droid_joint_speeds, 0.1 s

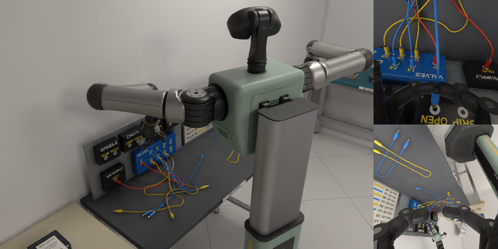R joints 67 102 -70 99 -81 39 -81, 344 -495 334, 8 57 -82, -99 14 0, 16, tips 0 -18 129, 23 101 130, 0 16 131, -23 102 129. L joints 94 48 -110 117 -70 -22 87, 512 233 217, 29 5 -96, -31 95 -4, 1, tips 0 12 129, 23 -88 141, 0 -7 131, -23 -77 146. Torso joints 878. Base. Camera -783 778 1077, 76 -45 -47, -52 -85 -2

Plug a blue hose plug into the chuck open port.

[0.00, 0.00, 0.00, 0.00, 0.00, 0.00, 0.00, 0.87, 0.000, 0.000, 0.000, 0.000, 0.000, 0.000, 0.000, 0.000, 0.000, 0.000, 0.000, 0.000, 0.00, -0.04, 0.07, -0.31, -0.01, 0.37, -0.14, 1.00, 0.000, 0.000, 0.000, 0.000, 0.000, 0.000, 0.000, 0.000, 0.000, 0.000, 0.000, 0.000, 0.000, 0.000, 0.000, 0.00]
